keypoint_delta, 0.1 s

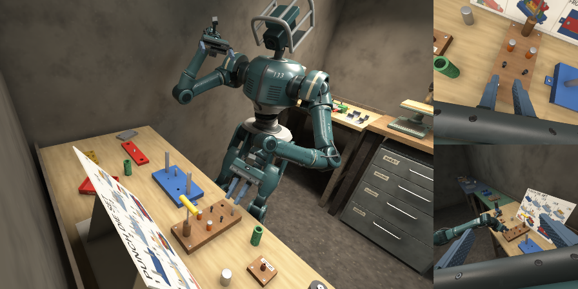R 21 136 934, 17 21 -96, -97 -14 -20, 110. L 112 507 538, -43 76 -48, -75 0 66, 24. Base. Camera 594, 6 50 86, 99 -11 0

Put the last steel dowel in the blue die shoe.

R500500500 L505512490501500497503500499
